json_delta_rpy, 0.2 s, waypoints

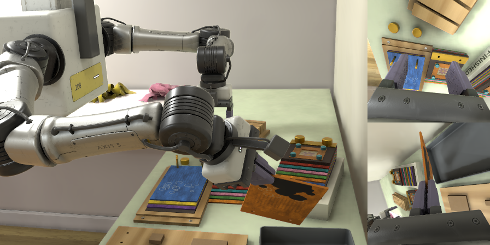R 619 -524 213, 53 51 -68, -10 -76 -64, 3. L 452 -15 131, 0 -3 -100, 100 0 0, 70. Base. Camera 678 -1206 524, -24 92 -30, 97 23 -6

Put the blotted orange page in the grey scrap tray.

{"right": {"position": {"x": 5.2, "y": 0.5, "z": 3.2}, "rotation": {"roll": 0.1, "pitch": -0.2, "yaw": 0.1}, "grip": 0.00}, "left": {"position": {"x": 5.3, "y": 0.0, "z": 2.1}, "rotation": {"roll": 0.0, "pitch": -0.2, "yaw": 0.0}}, "base": {"forward": 35.1, "left": 0.0, "turn_left": 0.0}}
